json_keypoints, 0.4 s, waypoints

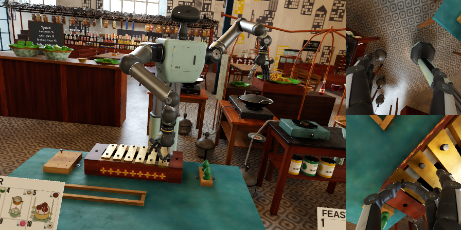R 545 -294 931, -7 -3 -100, -94 -35 7, 6, tips 0 -13 143, 23 78 145, 0 11 145, -23 77 145. L 313 464 1305, 0 0 -100, 0 -100 0, 126, tips 0 76 145, 23 -74 147, 0 -74 147, -23 -74 147. Base. Camera 1542 -759 1517, -85 43 -31, 42 90 9
{"right": {"points": [553.6, -290.8, 1051.0, 557.5, -289.3, 930.4, 533.0, -298.4, 932.3], "thumb": [0.0, -13.2, 143.1], "index": [23.0, 77.9, 144.9], "middle": [0.0, 10.7, 144.9], "ring": [-23.0, 77.3, 145.4]}, "left": {"points": [312.8, 464.6, 1425.0, 312.5, 391.4, 1305.1, 312.5, 537.5, 1304.8], "thumb": [0.0, 75.7, 144.9], "index": [23.0, -74.1, 146.5], "middle": [0.0, -74.1, 146.5], "ring": [-23.0, -74.1, 146.5]}, "base": [0.0, 0.0, 0.000]}

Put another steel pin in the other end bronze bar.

{"right": {"points": [553.9, -291.1, 1046.3, 559.1, -289.1, 925.6, 531.9, -299.2, 927.7], "thumb": [0.0, -15.6, 143.2], "index": [23.0, 78.0, 144.8], "middle": [0.0, 12.3, 144.5], "ring": [-23.0, 77.2, 145.5]}, "left": {"points": [314.3, 463.9, 1424.7, 314.0, 390.9, 1304.7, 314.0, 537.0, 1304.7]}}
